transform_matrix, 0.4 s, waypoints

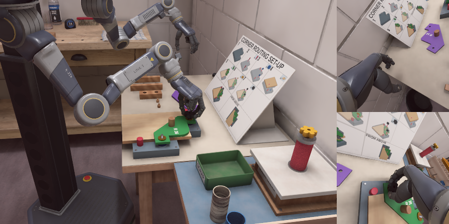R 522 42 72, 0 0 -100, 100 -10 0, 26, tips 9 24 124, 24 60 124, 5 71 127, -10 43 56, -22 42 51. L 374 517 152, 0 -1 -100, -97 23 0, 69, tips 15 -6 124, 23 -88 126, 6 -92 125, -10 -40 66, -21 -39 60. Base. Camera 707 -834 572, -26 83 -49, 95 30 2
right matrix: 0.096 0.995 0.004 0.522 0.995 -0.096 0.002 0.042 0.002 0.004 -1.000 0.072; gripper: 0.026; thumb: 0.009 0.024 0.124; index: 0.024 0.060 0.124; middle: 0.005 0.071 0.127; ring: -0.010 0.043 0.056; little: -0.022 0.042 0.051
left matrix: -0.232 -0.973 0.002 0.374 -0.973 0.232 -0.007 0.517 0.006 -0.004 -1.000 0.152; gripper: 0.069; thumb: 0.015 -0.006 0.124; index: 0.023 -0.088 0.126; middle: 0.006 -0.092 0.125; ring: -0.010 -0.040 0.066; little: -0.021 -0.039 0.060
base: 0.000 0.000 0.000

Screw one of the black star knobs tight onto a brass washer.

right matrix: 0.116 0.993 -0.004 0.523 0.993 -0.116 -0.008 0.038 -0.008 -0.003 -1.000 0.072; gripper: 0.062; thumb: 0.014 0.010 0.124; index: 0.024 0.089 0.124; middle: 0.006 0.086 0.125; ring: -0.010 0.042 0.060; little: -0.021 0.040 0.055
left matrix: 0.004 -1.000 0.002 0.450 -1.000 -0.004 -0.001 0.541 0.001 -0.002 -1.000 0.112; gripper: 0.051; thumb: 0.015 -0.014 0.124; index: 0.023 -0.079 0.126; middle: 0.006 -0.081 0.125; ring: -0.011 -0.040 0.067
